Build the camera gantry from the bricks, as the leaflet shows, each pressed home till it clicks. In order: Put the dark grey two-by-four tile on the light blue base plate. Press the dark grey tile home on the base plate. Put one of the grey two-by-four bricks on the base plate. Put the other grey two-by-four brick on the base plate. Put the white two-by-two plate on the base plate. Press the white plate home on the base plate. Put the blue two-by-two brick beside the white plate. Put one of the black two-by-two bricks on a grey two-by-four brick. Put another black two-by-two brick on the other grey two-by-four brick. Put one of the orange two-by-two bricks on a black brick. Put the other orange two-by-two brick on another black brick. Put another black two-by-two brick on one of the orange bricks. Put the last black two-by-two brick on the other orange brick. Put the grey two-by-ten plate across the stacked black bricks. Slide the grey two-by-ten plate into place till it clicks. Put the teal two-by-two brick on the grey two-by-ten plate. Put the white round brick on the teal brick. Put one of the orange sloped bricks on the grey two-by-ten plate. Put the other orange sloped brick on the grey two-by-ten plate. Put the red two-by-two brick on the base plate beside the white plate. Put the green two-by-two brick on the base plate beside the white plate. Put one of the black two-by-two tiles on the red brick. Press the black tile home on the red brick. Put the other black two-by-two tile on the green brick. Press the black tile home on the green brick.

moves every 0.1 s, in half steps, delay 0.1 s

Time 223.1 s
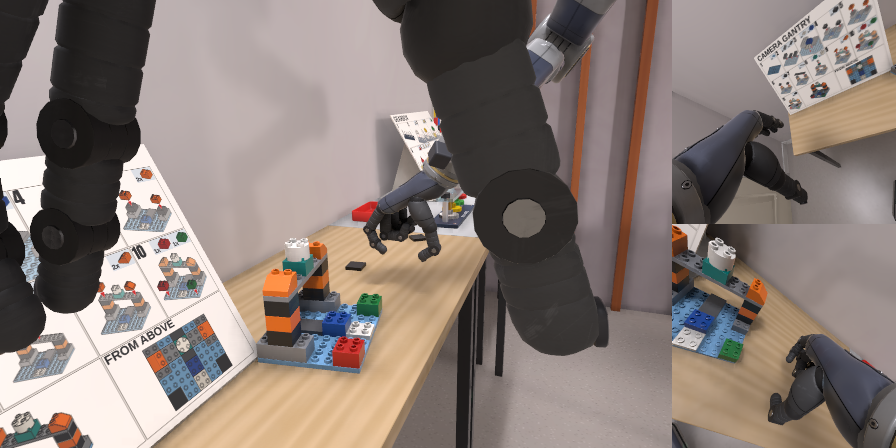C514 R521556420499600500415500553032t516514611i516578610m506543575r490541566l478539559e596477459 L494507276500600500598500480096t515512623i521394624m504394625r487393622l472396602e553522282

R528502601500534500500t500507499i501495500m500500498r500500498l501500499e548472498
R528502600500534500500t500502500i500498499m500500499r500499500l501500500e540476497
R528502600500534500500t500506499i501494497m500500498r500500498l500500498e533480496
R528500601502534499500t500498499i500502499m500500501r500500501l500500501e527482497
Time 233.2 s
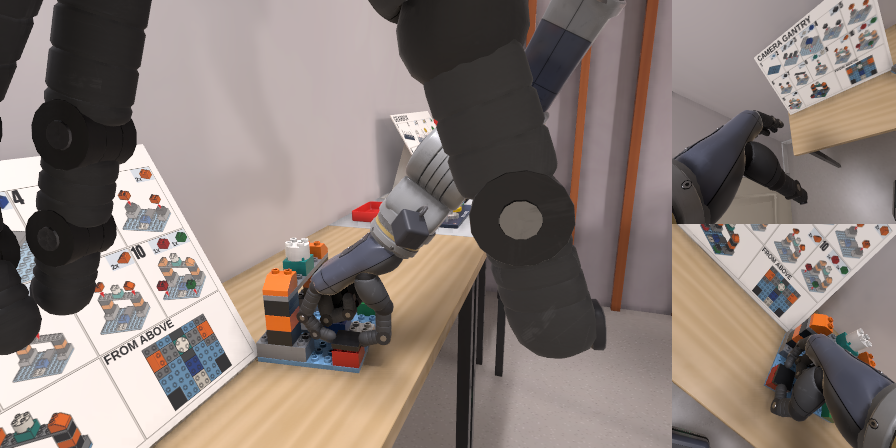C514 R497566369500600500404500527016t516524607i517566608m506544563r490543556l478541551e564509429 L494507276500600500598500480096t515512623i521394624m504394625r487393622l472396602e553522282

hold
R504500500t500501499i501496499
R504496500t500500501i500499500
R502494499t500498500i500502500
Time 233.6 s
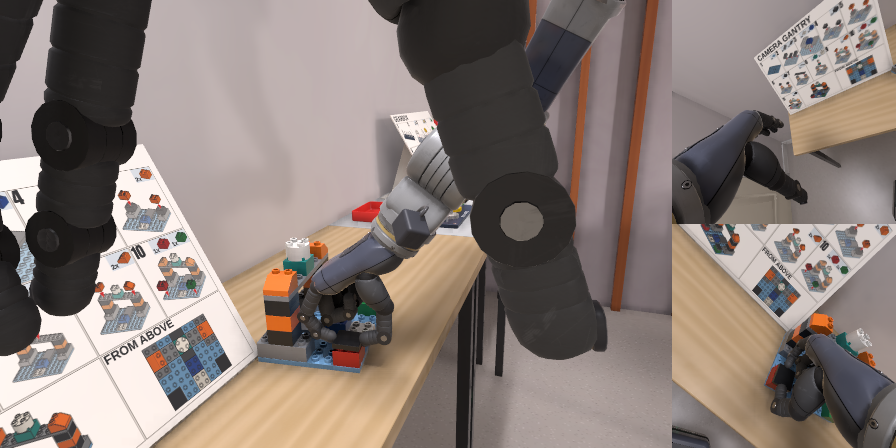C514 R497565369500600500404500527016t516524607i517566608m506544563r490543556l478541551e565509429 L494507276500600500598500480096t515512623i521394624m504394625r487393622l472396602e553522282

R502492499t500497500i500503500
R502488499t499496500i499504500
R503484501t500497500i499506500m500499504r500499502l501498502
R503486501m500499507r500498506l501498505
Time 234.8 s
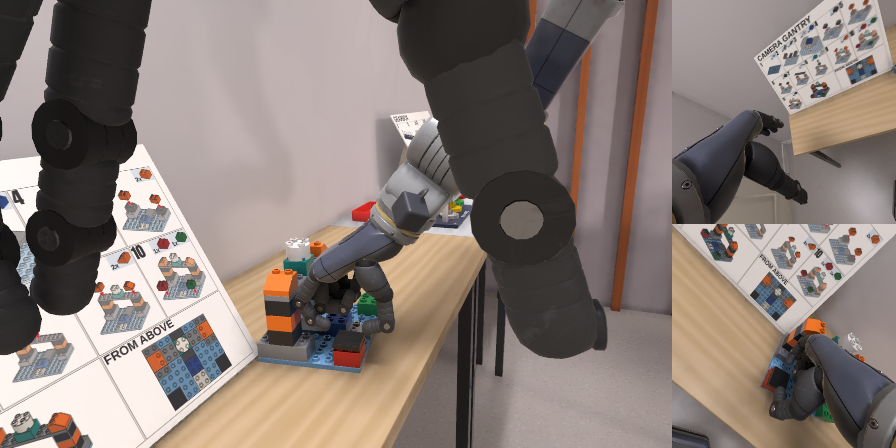C514 R497562369500600500404500527020t517522607i517571608m506543574r490540565l478539559e564508429 L494507276500600500598500480096t515512623i521394624m504394625r487393622l472396602e553522282

R505502506i501494499
R503502503t500505499i500497499
R502502499t500495499i501498499
R500504500t500495498i501494498m500500498r500500498l501500499
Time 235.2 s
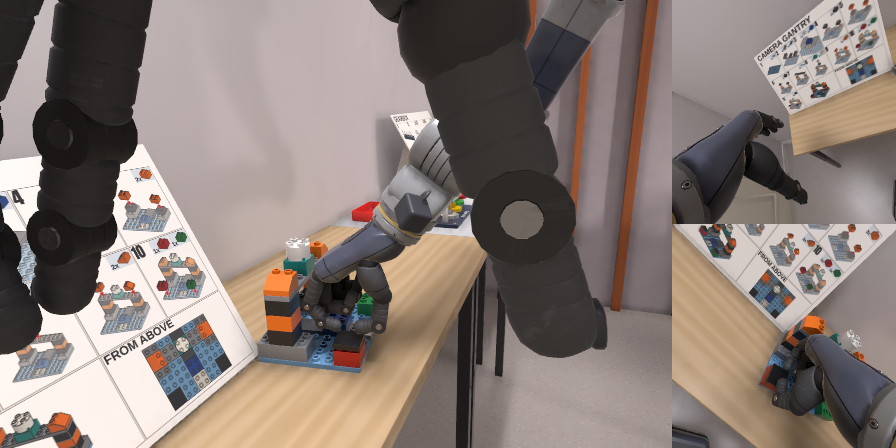C514 R498563370500600500404500527005t517533607i518562608m506543574r490540566l478539559e565508430 L494507276500600500598500480096t515512623i521394624m504394625r487393622l472396602e553522282

R502506499t500501500i500499500m500501500r499500500l501500500
R503510501t500503501r500500501e495496502
R503514501t500503501m500500501r500500501l500500501
R503516501t500499499i500499500
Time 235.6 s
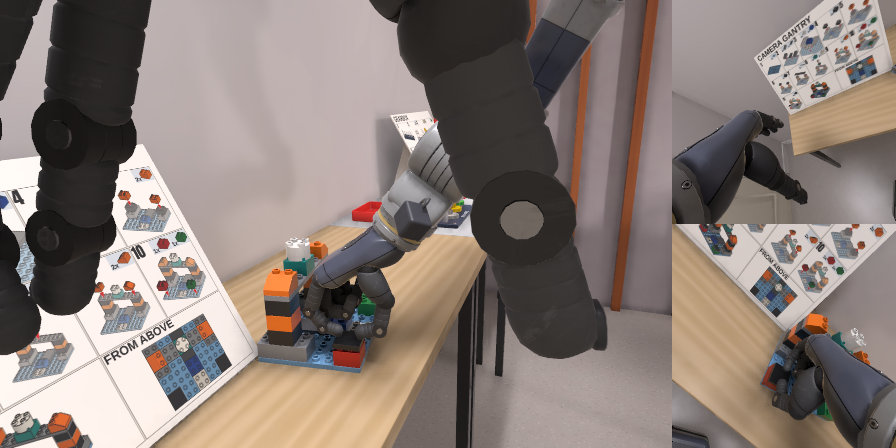C514 R498565370500600500404500527005t517531607i518560607m506544574r490540566l479539559e565508430 L494507276500600500598500480096t515512623i521394624m504394625r487393622l472396602e553522282

R502520499t500502499i500497500m500500499r500500499l500500499
R502524499t501504498i501495498m500500497r500500497l501500497
Rt501505499i501495499m500500497
Rt501504500m500500497r500500497l501501497
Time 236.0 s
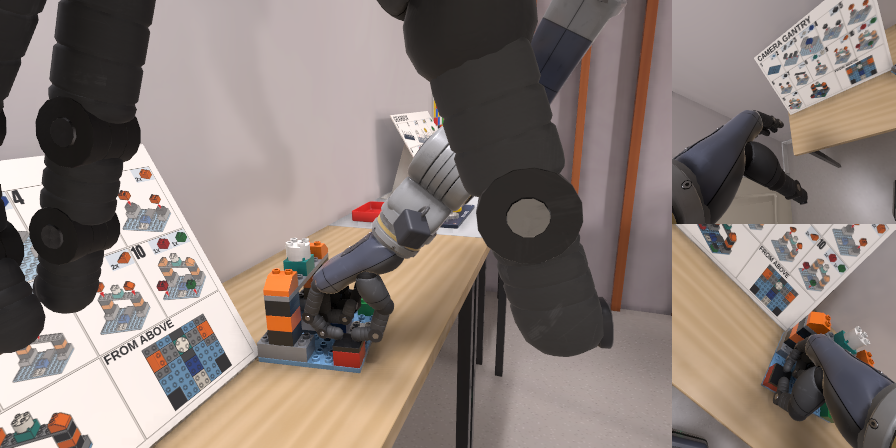C514 R497566370499600500404499527001t517535603i519557604m506543572r490540564l479539558e565508430 L494507276500600500598500480096t515512623i521394624m504394625r487393622l472396602e553522282

Ri500497501m500500497r500500497
R509516496i500499502m500500497l500500498
Rt500499502i499500502m500500497r500500497l500500498
Rt500497503i499501503m500500497l500500498
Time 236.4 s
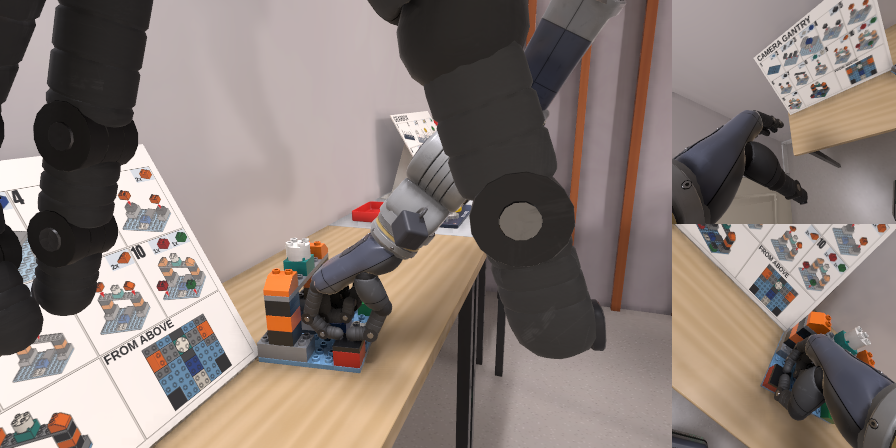C514 R497566370498600500404499528000t518538603i519556604m506543568r490540561l479540554e565508430 L494507276500600500598500480096t515512623i521394624m504394625r487393622l472396602e553522282

R509512496i499502503
R509492496t500493504i499506504m500500501r500500501l500500501
R507466497t498487504i498514504m500499504r500501503l500500503
R503448501t497484502i497518501m500500507r500499504l500499503
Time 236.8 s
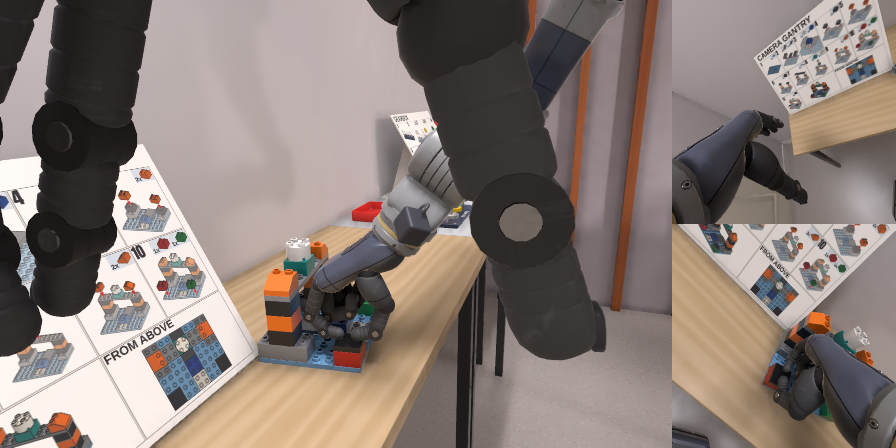C514 R498565370500600500404500527003t518533606i518560607m506543567r490540560l479540554e565508430 L494507276500600500598500480096t515512623i521394624m504394625r487393622l472396602e553522282

R503440501t498486501i498514500m500500506r500500502l500500502
R503424501t500491500m500501504r500500502l500500502e481488506
R502406504r500500502e474486505
R501402517l500500502e479482512
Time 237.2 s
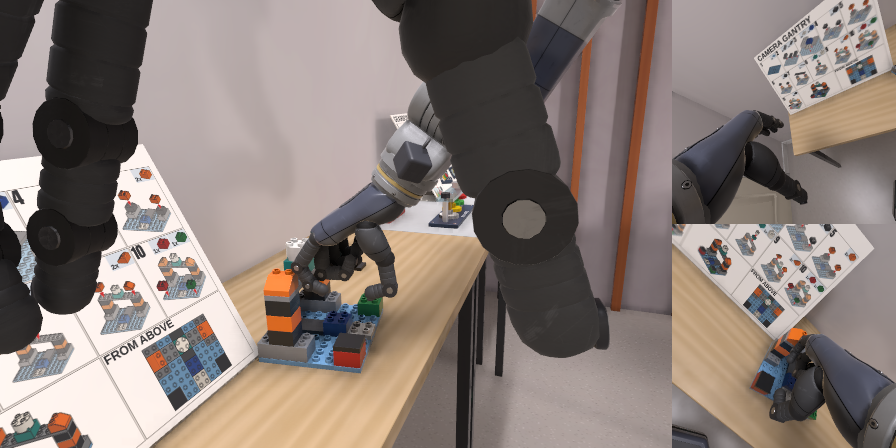C514 R498549370500600500404500527027t516518607i516576607m506543574r490540564l478539557e563506432 L494507276500600500598500480096t515512623i521394624m504394625r487393622l472396602e553522282

R504410533r500500502
R507442563499502498500
R508478591499504498500l501500501
R509510601500504500500e578472557
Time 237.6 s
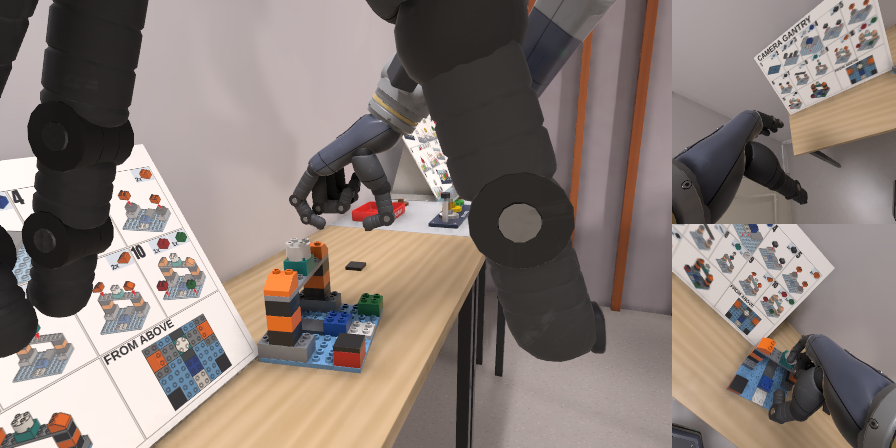C514 R498533381500600500404500528028t516517607i516577607m506544574r490540566l478539559e563502437 L494507276500600500598500480096t515512623i521394624m504394625r487393622l472396602e553522282

R510530601e582468551
R510536599500504500500e582468540
R507536598
R509536597500504500500
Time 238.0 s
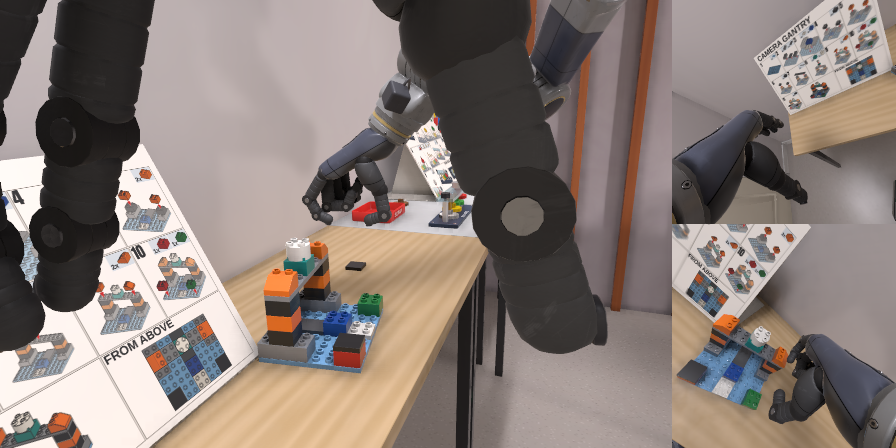C514 R500539403500600500405500531028t516517607i516577607m506544574r490540566l479539559e581496448 L494507276500600500598500480096t515512623i521394624m504394625r487393622l472396602e553522282

R509538597
R509536597502504499500e549468517
R509536597e538466516
R509538597501502502500e533470514
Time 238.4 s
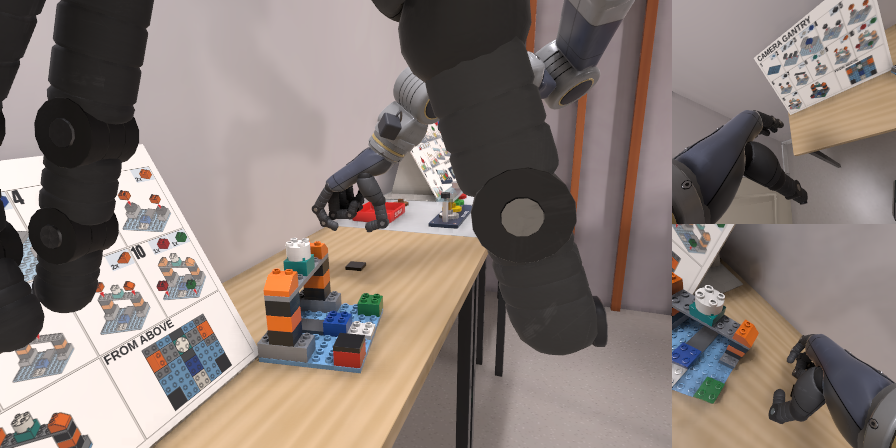C514 R501549428501600500406501533028t516517607i516577607m506544574r490540566l479539559e597487453 L494507276500600500598500480096t515512623i521394624m504394625r487393622l472396602e553522282

R508540595501504502500
R506542585500504500500
R506544572
R505538546
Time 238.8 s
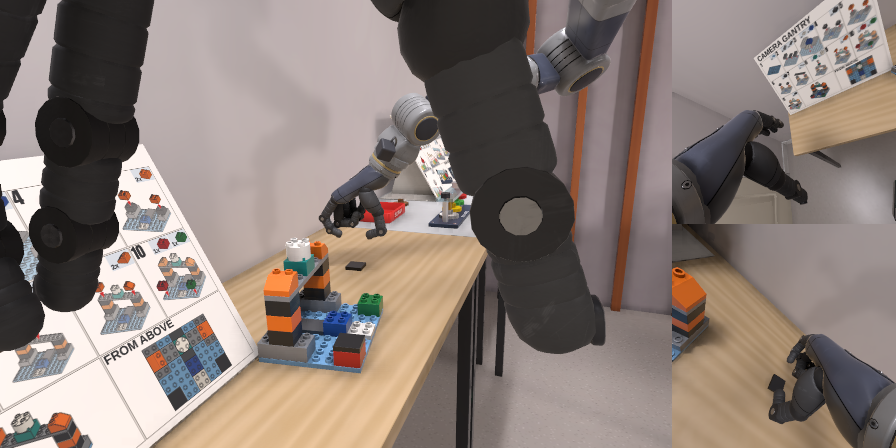C514 R502558445501600500406501535028t516517607i516577607m506544574r490540566l479539559e600484455 L494507276500600500598500480096t515512623i521394624m504394625r487393622l472396602e553522281

R503530521501502502500
R502518505
R503508501
hold
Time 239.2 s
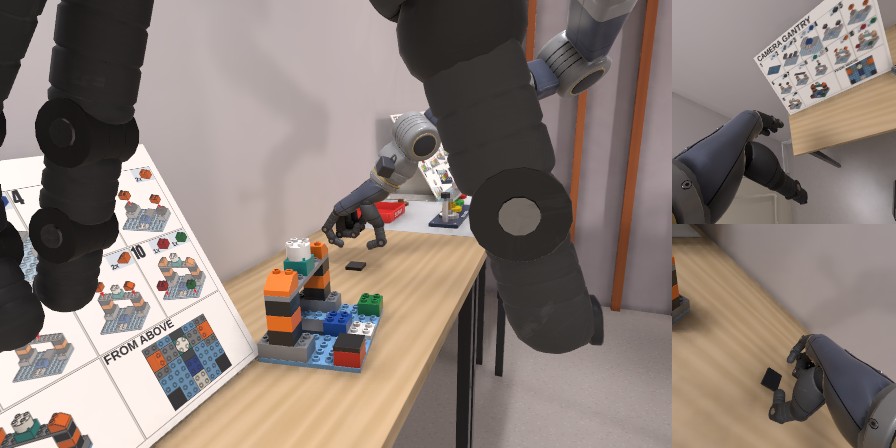C514 R503564450500600500407500536028t516517607i516577607m506544574r490540566l479539559e600485454 L494507276500600500598500480096t515512623i521394624m504394625r487393622l472396602e553522281

R501500497
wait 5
R501498497
R500498496
hold
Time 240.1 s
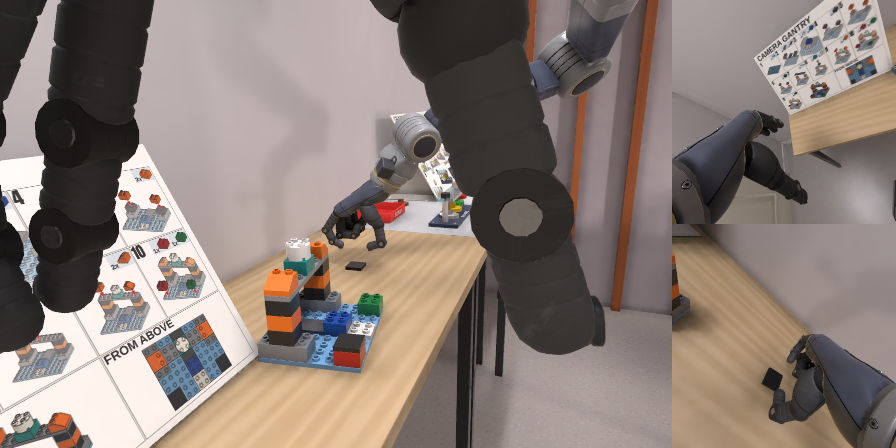C514 R503564450500600500407500536028t516517607i516577607m506544574r490540566l479539559e600485454 L494507276500600500598500480096t515512623i521394624m504394625r487393622l472396602e553522281

hold
R502498499
R502502499
R502522499
R504542498e490516492
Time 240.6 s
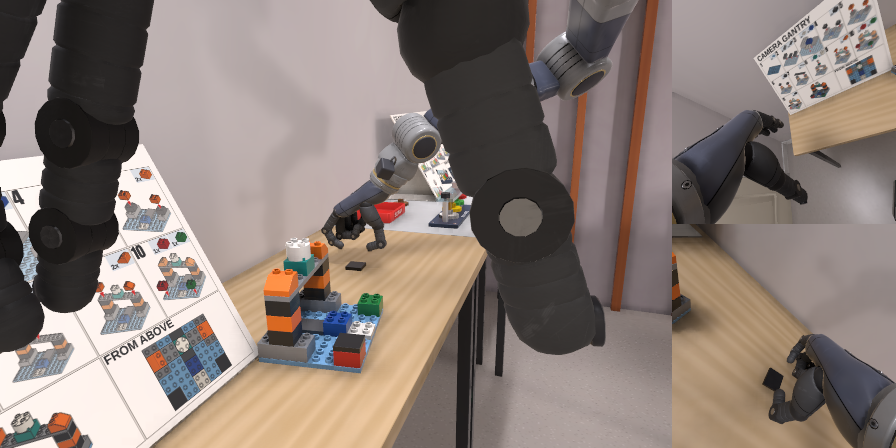C514 R503566450500600500407500536028t516517607i516577607m506544574r490540566l479539559e600487453 L494507276500600500598500480096t515512623i521394624m504394625r487393622l472396602e553522281

R503544497e489518490
R502534499500498500500e493518490
R501520497e497512493
Re498504496
